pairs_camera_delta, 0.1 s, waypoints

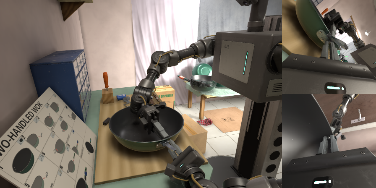R 87 159 641, 48 55 -69, 0 -78 -63, 12. L 106 182 619, -30 -41 86, 67 -73 -12, 7. Base. Camera 475, -5 -93 -36

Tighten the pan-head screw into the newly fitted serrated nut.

R: position x=+1 y=+2 z=-2 rotation rx=+0.0 ry=+0.5 rz=-0.9 grip=+1 | L: position x=+0 y=+0 z=+1 rotation rx=+0.0 ry=-0.1 rz=+0.5 grip=-7 | base forward=+0 left=+0 turn_left=+0.0
